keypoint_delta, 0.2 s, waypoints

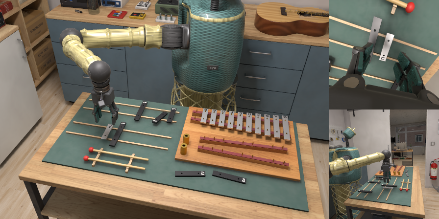R -245 872 1069, 2 100 1, -98 1 20, 62. Base. Camera 977, 0 61 79, 100 -1 0

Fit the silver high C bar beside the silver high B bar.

R494503498503500499494499500 B500500500
